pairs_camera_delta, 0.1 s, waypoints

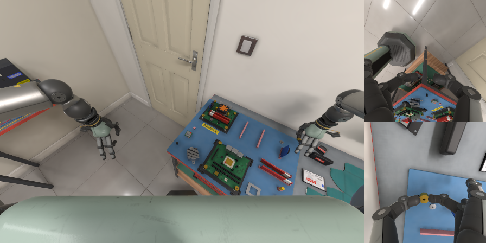R 679 109 711, -1 62 78, -36 73 -58, 13, tips 0 -18 128, 23 87 141, 0 12 130, -23 85 142. L -332 88 621, 18 58 79, -1 -81 59, 27, tips 0 24 129, 23 -102 129, 0 -21 130, -23 -102 129. Base. Head 0 54. Camera 691, 0 -58 -81

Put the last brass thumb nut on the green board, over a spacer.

R: position x=-2 y=-12 z=-18 rotation rx=+0.6 ry=-0.2 rz=+0.1 grip=-13 thumb thumb_x=+0 thumb_y=+5 thumb_z=-2 index index_x=+0 index_y=-7 index_z=+4 middle middle_x=+0 middle_y=-8 middle_z=-4 ring ring_x=+0 ring_y=-5 ring_z=+3 | L: position x=-1 y=+0 z=+0 rotation rx=+0.0 ry=+0.1 rz=-0.1 grip=-1 thumb thumb_x=+0 thumb_y=+0 thumb_z=+0 index index_x=+0 index_y=+0 index_z=+0 middle middle_x=+0 middle_y=+0 middle_z=+0 ring ring_x=+0 ring_y=+0 ring_z=+0 | base forward=+0 left=+0 turn_left=+0.0 | head pan=-0.5 tilt=+0.0
